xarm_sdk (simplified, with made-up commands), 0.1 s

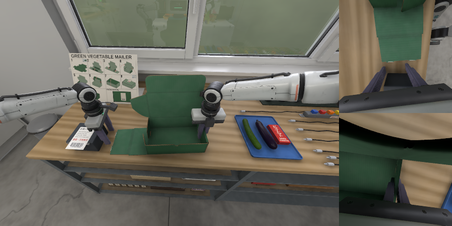R 502 -158 29, 1 -1 -100, 4 -100 1, 9. L 509 302 21, 0 0 -100, -99 -11 0, 70. Base. Head 0 45. Camera 150 0 538, 71 0 -71, 0 -100 0
right.set_servo_cartesian([501.9, -157.5, 28.8, 179.7, -0.4, 2.0])
right.set_gripper_position(60)
left.set_servo_cartesian([509.1, 301.6, 20.8, 179.8, 0.0, -83.6])
left.set_gripper_position(463)
base.move(0.0, 0.0, 0.0)
head.move(0.0, 45.1)

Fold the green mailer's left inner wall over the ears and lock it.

right.set_servo_cartesian([501.5, -156.6, 22.0, 179.9, -0.1, 2.0])
right.set_gripper_position(45)
left.set_servo_cartesian([510.6, 299.1, 12.2, 180.1, 0.2, -83.8])
head.move(0.1, 45.1)
